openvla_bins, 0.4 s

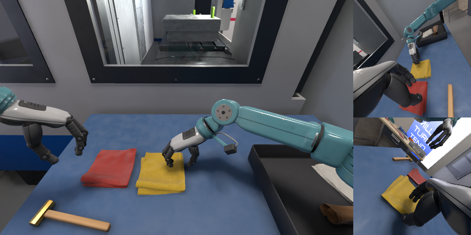R 13 146 528, -8 81 58, -100 -7 -5, 44, tips 15 18 124, 21 77 125, 4 76 125. L -250 82 372, 9 89 46, -82 33 -47, 32, tips 15 -23 124, 21 -70 126, 4 -71 125. Base. Head 0 36. Camera 470, 0 -81 -58

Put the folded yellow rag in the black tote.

127 132 131 128 128 128 116 128 128 128 128 128 128 128 128 128 128 128 128 128 128 128 86 128 128 128 128 128 128 128 128 128 128 128 128 128 128
